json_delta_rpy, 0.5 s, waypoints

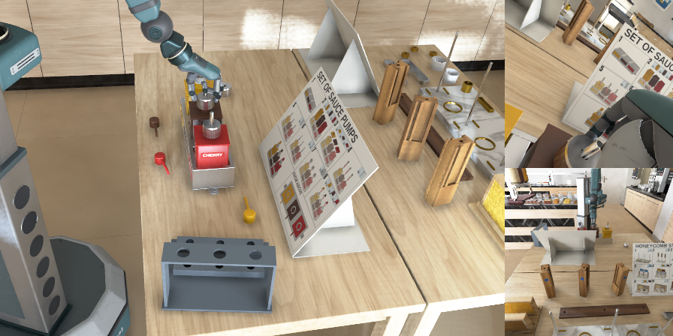R 243 -496 977, 8 2 -100, 21 -98 0, 26, tips 14 18 125, 15 74 125, 6 45 69. Base. Camera -873 -885 1723, 75 16 -64, 27 -96 7

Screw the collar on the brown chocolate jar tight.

{"arm": {"position": {"x": -0.2, "y": 0.0, "z": 0.5}, "rotation": {"roll": 0.1, "pitch": 0.1, "yaw": -0.1}, "grip": 0.25, "thumb": {"thumb_x": -18.7, "thumb_y": 3.3, "thumb_z": -0.5}, "index": {"index_x": 18.4, "index_y": -2.2, "index_z": 0.0}, "middle": {"middle_x": 0.0, "middle_y": 0.0, "middle_z": 0.5}}, "base": {"forward": 0.1, "left": 0.0, "turn_left": 0.0}}
